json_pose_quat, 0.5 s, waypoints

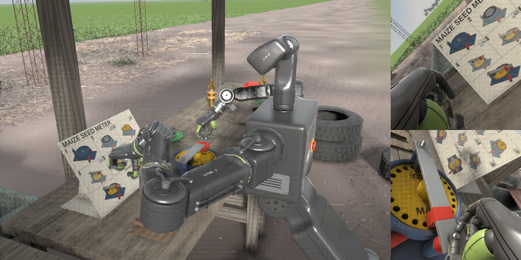R 435 -349 100, 5 6 -100, 66 74 8, 4, tips 18 33 106, 18 60 108, 7 44 63, -10 41 57, -22 41 52. L 453 250 202, 26 2 -96, -96 9 -26, 15, tips 17 -26 106, 17 -69 108, 6 -43 74, -10 -40 66, -22 -39 60. Base. Camera -180 1049 714, 40 -85 -35, -91 -42 -2
{"right": {"position": [0.435, -0.349, 0.100], "rotation": [0.014, 0.355, 0.934, 0.038], "gripper": 0.004, "thumb": [0.018, 0.033, 0.106], "index": [0.018, 0.060, 0.108], "middle": [0.007, 0.044, 0.063], "ring": [-0.010, 0.041, 0.057], "little": [-0.022, 0.041, 0.052]}, "left": {"position": [0.453, 0.250, 0.202], "rotation": [0.104, -0.667, 0.733, -0.084], "gripper": 0.015, "thumb": [0.017, -0.026, 0.106], "index": [0.017, -0.069, 0.108], "middle": [0.006, -0.043, 0.074], "ring": [-0.010, -0.040, 0.066], "little": [-0.022, -0.039, 0.060]}, "base": [0.000, 0.000, 0.000]}

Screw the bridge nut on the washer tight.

{"right": {"position": [0.433, -0.352, 0.099], "rotation": [0.028, 0.645, 0.763, 0.030], "gripper": 0.000, "thumb": [0.018, 0.041, 0.102], "index": [0.020, 0.049, 0.102], "middle": [0.007, 0.045, 0.062], "ring": [-0.011, 0.043, 0.056], "little": [-0.022, 0.042, 0.050]}, "left": {"ring": [-0.010, -0.041, 0.065], "little": [-0.021, -0.039, 0.059]}}
